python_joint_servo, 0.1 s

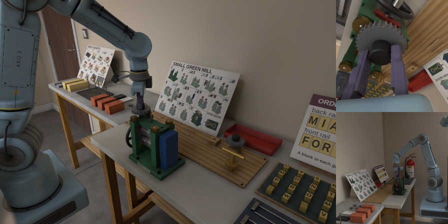R joints 29 11 20 116 -21 63 21, 446 -80 1068, 0 0 -100, 71 71 0, 29. Torso joints 519. Base. Camera 0 -670 1369, 64 64 -42, 71 -71 -1
arm.servo_j([0.509, 0.193, 0.345, 2.027, -0.372, 1.094, 0.365])
arm.gripper.move(0.029)
torso.move(0.519)
base.move(0.000, 0.000, 0.000)

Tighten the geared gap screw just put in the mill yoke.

arm.servo_j([0.482, 0.194, 0.311, 2.022, -0.365, 1.094, 0.554])
arm.gripper.move(0.019)
